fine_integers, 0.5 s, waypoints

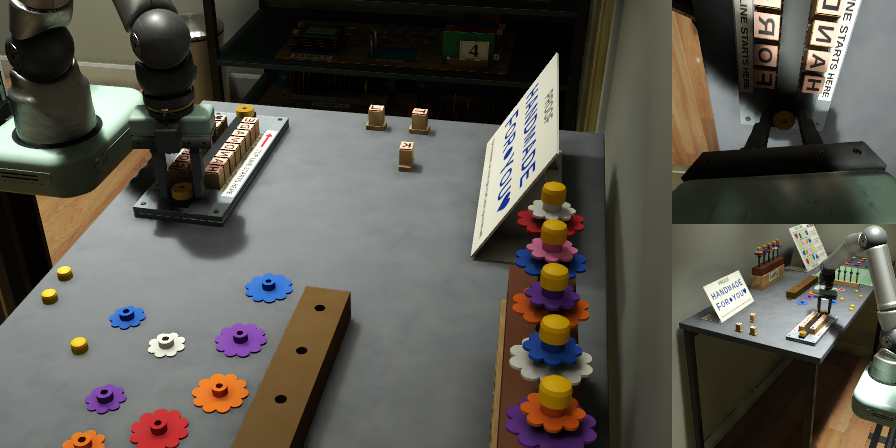R 427 -300 43, 0 0 -100, 98 20 0, 39. Base. Camera 927 -1307 668, -22 82 -53, 97 24 -3
42658,-29983,4336,19889,24279,51,3873,0,0,0

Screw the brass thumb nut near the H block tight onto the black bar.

42640,-29981,4332,4614,31054,64,3873,2,-5,0
